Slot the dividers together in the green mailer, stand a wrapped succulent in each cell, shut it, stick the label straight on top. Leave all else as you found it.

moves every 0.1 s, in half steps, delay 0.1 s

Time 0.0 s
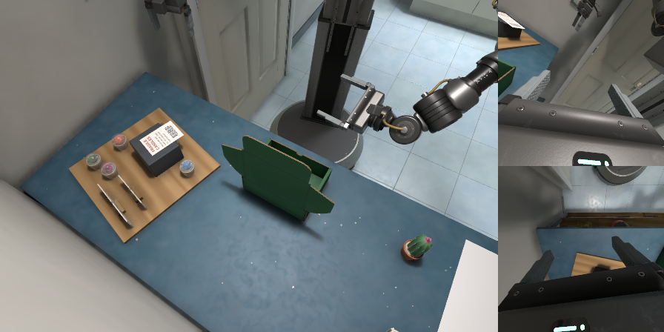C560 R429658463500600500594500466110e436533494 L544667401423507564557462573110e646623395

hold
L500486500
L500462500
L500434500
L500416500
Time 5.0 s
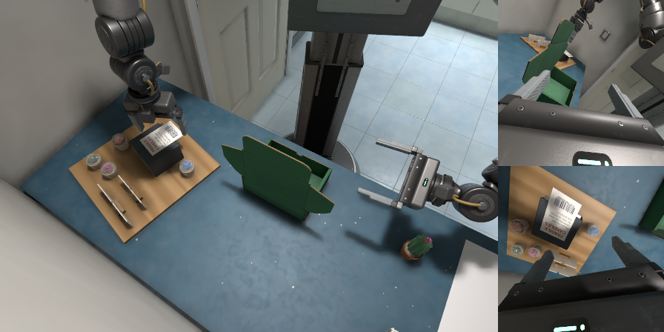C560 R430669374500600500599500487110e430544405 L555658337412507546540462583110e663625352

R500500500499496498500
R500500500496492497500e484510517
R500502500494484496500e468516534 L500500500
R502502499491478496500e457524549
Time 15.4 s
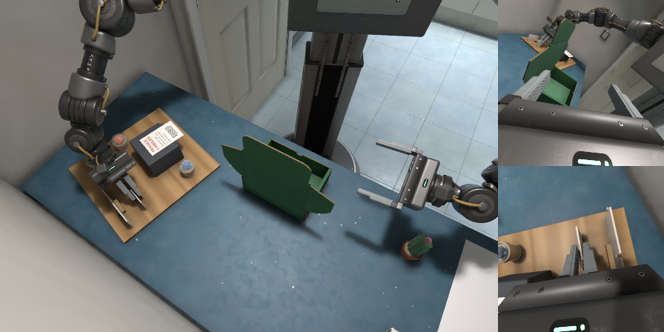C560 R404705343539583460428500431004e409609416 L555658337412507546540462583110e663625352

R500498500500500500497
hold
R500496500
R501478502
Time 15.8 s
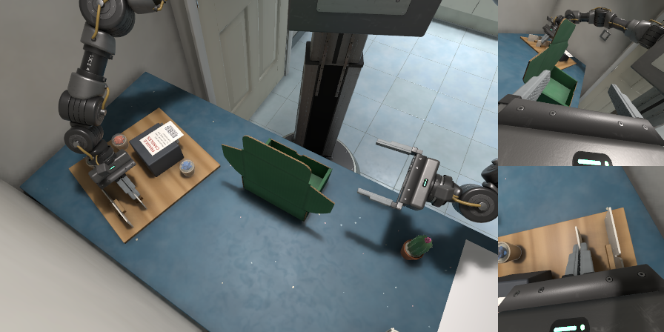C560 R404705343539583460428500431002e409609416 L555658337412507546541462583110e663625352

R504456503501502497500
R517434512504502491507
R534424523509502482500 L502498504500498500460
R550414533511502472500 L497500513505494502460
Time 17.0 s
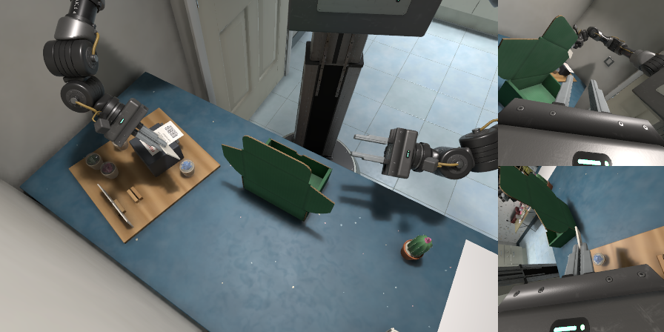C560 R438664361575560473438551441002e402595441 L549658354402491515518445582030e675646372

R609462543516502461500 L482500554522468509500
R610468541514504461500 L484500553522470509500
R613472537514504461500 L485502555523470511500
R614478534515504463500 L482504554522470509500
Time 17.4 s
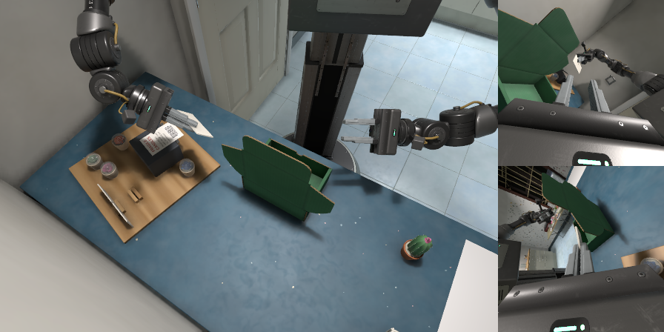C560 R460656370588541477453572449002e401597448 L545658365402484491504433574030e675659385

R615484532517504462500 L483504556522470509500
R616490531517504462500e499514480 L483502556522470509500
R615496527515504463500 L485504555522470509500
R613498524513504464500 L484504553522470509500
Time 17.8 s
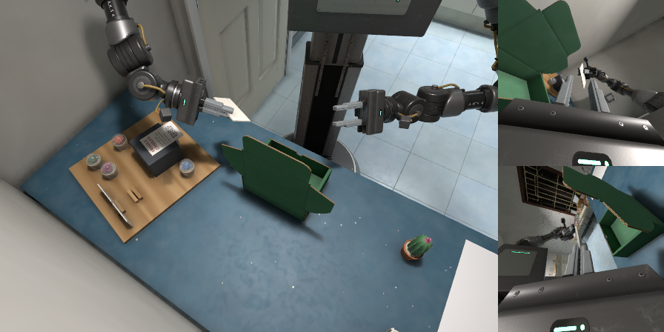C560 R484654376596520479472587459002e402601445 L541658377407481468494422562030e668673404

R614504521515504463500 L485504555522470509500
R614508516515504463500 L485504555522470509500
R612512513514504466500 L487504554522470509500
R610514509514504466500 L485506555522470509500
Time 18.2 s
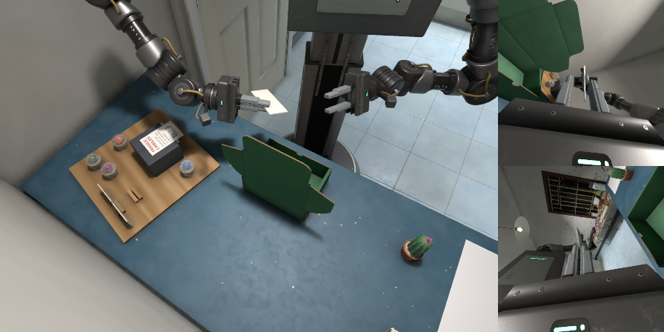C560 R507654380597498478494595469002e406613431 L538659388418483446488412546030e655684430

R601514505513504469500e547592425 L488506556522470509500e429512635
R578512503510502475500 L490504555522470507500e430500627
R551508503507502483500 L490504550520472508500
R523504502 L491504536514480506500
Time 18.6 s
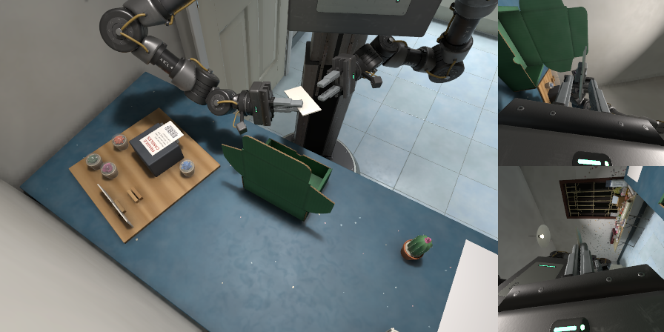C560 R525657381595481475513596477002e414628419 L536661399432489427485406529030e641685457

L493502522508488503500
R502502499 L497500508
L501500502
L502500499501500502500
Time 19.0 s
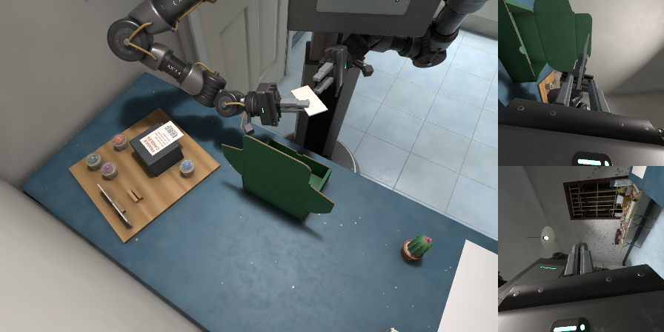C560 R527657382594480474515596478002e415630419 L535661403438491422485404523030e637683463

hold
hold
L489500488
L477498473
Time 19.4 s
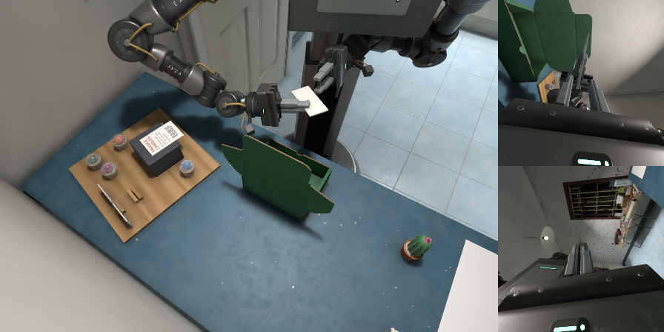C560 R527657382595480474515596478002e415630418 L534661403438491422485404523030e636683463

L471496465500498500500
L472498467
L477498473
L483498480500500500497
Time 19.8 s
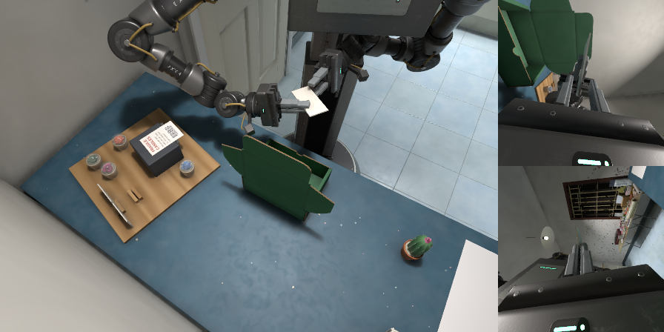C560 R527657381595480474515596478002e415630418 L529661396439491421485404522030e629685459

L492498488
L497498495
L500500500500500500497
L500500500
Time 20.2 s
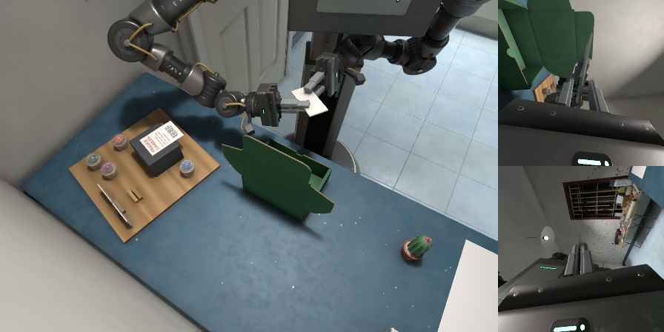C560 R527657382595480474515596478002e415630418 L527660394439491421485404522024e628686458

L500500500500500500497
hold
L500500500500500500497
hold
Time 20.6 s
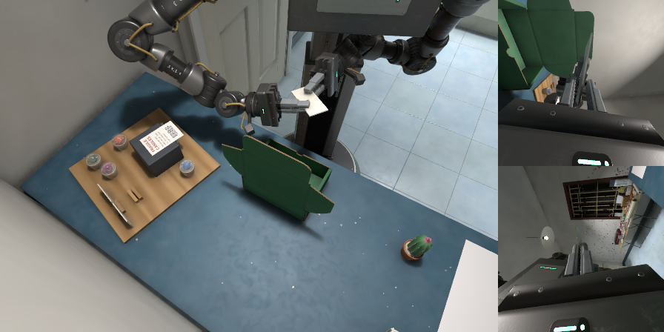C560 R527657382595480474515596478002e415630419 L527660394439491421485404522018e628686458

L501500502500500500497
hold
L500500500500500500497
hold
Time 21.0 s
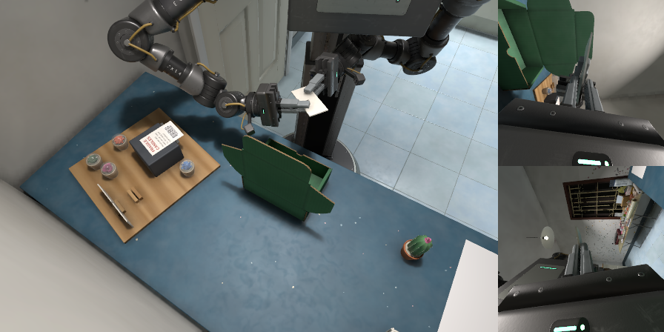C560 R527657382595480474515596478002e415630419 L527660394439491421485404522012e628686458

L500498500500500500497
hold
L500500500500500500497
hold
